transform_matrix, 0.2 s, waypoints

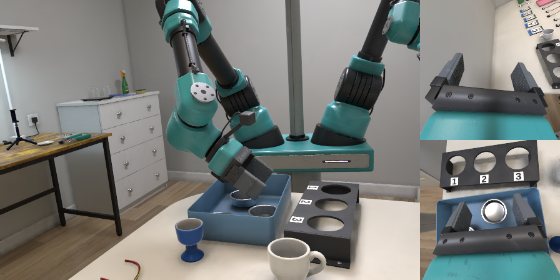R 647 -80 91, 7 78 -62, 100 -10 -1, 82. L 509 318 322, 98 -7 -17, -16 -82 -56, 94. Camera 1321 -6 328, -95 -24 -21, -23 97 -9
right matrix: 0.064 0.995 0.074 0.647 0.614 -0.098 0.783 -0.080 0.787 -0.005 -0.617 0.091; gripper: 0.082
left matrix: 0.103 -0.156 0.982 0.509 -0.573 -0.816 -0.069 0.318 0.813 -0.556 -0.174 0.322; gripper: 0.094

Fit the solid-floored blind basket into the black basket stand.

right matrix: 0.062 0.995 0.072 0.649 0.611 -0.096 0.786 -0.074 0.789 -0.005 -0.614 0.066
